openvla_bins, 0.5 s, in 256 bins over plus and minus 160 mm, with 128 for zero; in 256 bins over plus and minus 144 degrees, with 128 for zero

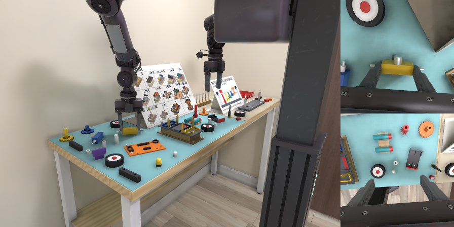R 200 -122 1035, -1 96 28, 64 -21 74, 93. L -172 58 949, 0 96 29, 98 -5 18, 63. Base. Camera 364, 1 -96 -29

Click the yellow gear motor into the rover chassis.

128 128 128 128 128 128 216 146 80 109 128 124 127 121 128 128 128
